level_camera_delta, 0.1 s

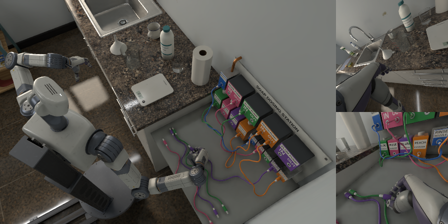R 91 1353 521, -43 69 58, 80 0 59, 3, tips 16 33 125, 16 58 126, 7 44 70, -10 40 62, -21 39 55. L -526 1104 903, 0 100 0, -46 0 -89, 96, tips 15 12 123, 21 -106 124, 4 -106 125, -13 -107 122, -28 -104 102. Base. Camera 1375, -4 87 50, 100 4 0

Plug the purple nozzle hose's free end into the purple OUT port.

R492498506500500500497t500506498i501494498m500500497r500500497l500501498 L500500500 B500500500
